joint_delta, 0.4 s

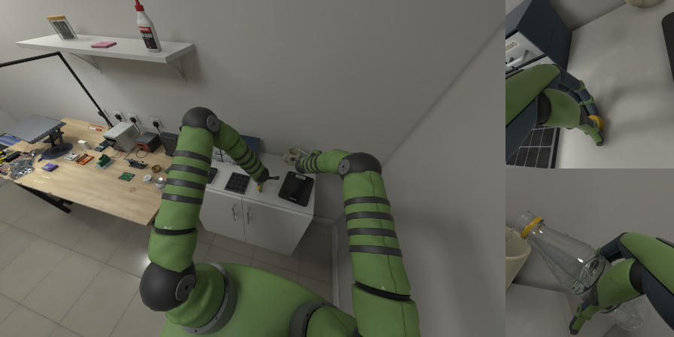R joints -15 71 -6 76 56 -53 -45, 867 -137 80, 45 -27 -85, 78 -34 52, 55, tips 15 -3 146, 22 65 143, 7 68 144. L joints -4 53 4 112 -115 39 130, 626 147 17, -7 -2 -100, -94 -34 7, 27, tips 15 -22 147, 23 -63 144, 6 -65 144. Torso joints 530. Camera 51 23 842, 64 19 -74, 28 -96 0

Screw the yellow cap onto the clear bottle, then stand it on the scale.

R542487535532399524696485t500508502i499493498m500497499 L500501500500498500501486t501488500i499507498m500504499
